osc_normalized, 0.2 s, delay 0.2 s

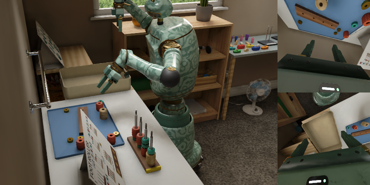R 351 -101 411, 1 -1 -100, -1 100 -1, 110. L 496 346 216, 65 14 -74, -22 98 0, 59. Base. Camera 522 1743 933, -14 -87 -47, -99 16 1

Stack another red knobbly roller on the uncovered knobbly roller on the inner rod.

[0.000, 0.000, 0.000, 0.000, 0.000, 0.000, -1.00, 0.016, -0.250, -0.112, 0.000, 0.000, 0.000, -0.08, 0.000, 0.000, 0.000]
